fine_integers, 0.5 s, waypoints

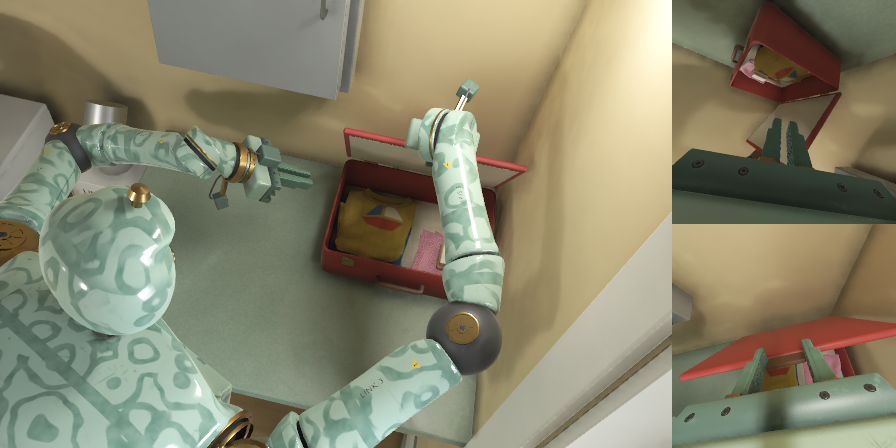R 714 -116 317, 60 27 -75, 42 -91 0, 50. L 558 56 221, 68 -53 -51, 62 78 1, 9. Base. Camera -27 -379 1114, 50 30 -81, 61 -79 8
71421,-11565,31718,-27425,-5983,-10346,4978,55846,5563,22077,7089,20070,-3876,934,0,0,0

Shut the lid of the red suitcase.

71395,-11513,31710,-27529,-6118,-10381,4596,58326,1995,23364,5334,18662,-3757,34,-1,4,4
